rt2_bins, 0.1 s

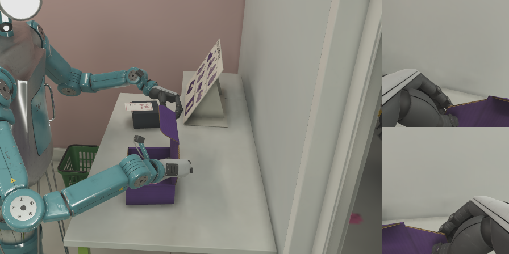R 554 -164 181, 12 86 -50, 99 -14 0, 3, tips 15 36 124, 21 55 126, 4 54 126. L 555 162 181, 11 -86 -50, -99 -13 1, 3, tips 15 -38 125, 21 -57 126, 4 -55 126. Base. Camera 442 -1317 933, 11 87 -47, 99 -10 5

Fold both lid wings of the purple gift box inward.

0 128 128 128 128 128 127 255 128 129 128 128 128 128 128 128 128 128 128 128 128 128 130 255 128 126 127 128 129 127 128 128 128 128 128 128
